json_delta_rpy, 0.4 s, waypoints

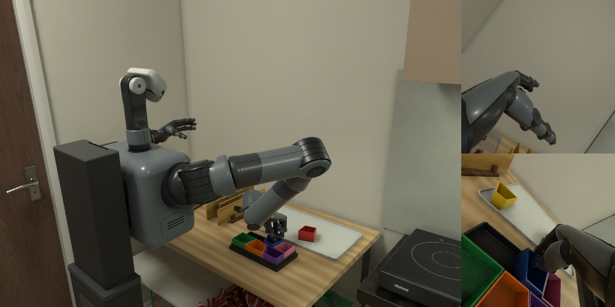R 495 -152 46, 7 -14 -99, 100 0 7, 0, tips 16 39 124, 24 54 126, 6 54 124, -14 43 56. L 520 341 388, 49 -87 -8, -84 -45 -32, 96, tips 17 13 122, 29 -106 123, 6 -107 125, -18 -107 121. Base. Camera -517 -899 795, 69 66 -31, 68 -73 -3

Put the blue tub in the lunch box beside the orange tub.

{"right": {"position": {"x": -0.5, "y": 0.0, "z": -0.1}, "rotation": {"roll": -0.1, "pitch": 0.1, "yaw": 0.0}, "grip": 0.07, "thumb": {"thumb_x": 0.4, "thumb_y": -5.0, "thumb_z": -0.8}, "index": {"index_x": 0.6, "index_y": 6.7, "index_z": -0.5}, "middle": {"middle_x": 0.0, "middle_y": 5.7, "middle_z": -0.4}, "ring": {"ring_x": 0.2, "ring_y": -0.4, "ring_z": 0.4}}, "left": {"position": {"x": 0.2, "y": -0.2, "z": 0.2}}}
